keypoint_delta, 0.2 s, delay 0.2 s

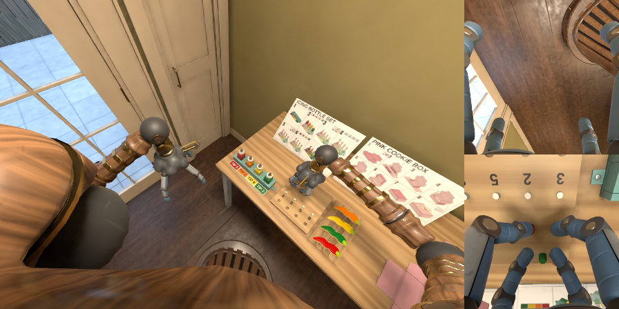R 367 841 373, -1 100 0, 4 0 100, 42, tips 0 -31 179, 31 0 179, 1 31 179, -31 0 179. L -230 666 343, 0 100 -1, 96 0 -29, 195, tips 0 110 179, 110 0 179, 0 -110 179, -110 0 179. Base. Camera 934, 0 83 56, 100 0 0

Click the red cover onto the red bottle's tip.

R525534491500499496501499505t500499500i500500500m500500500r500500500 L501500500499500500499500500 B500500500
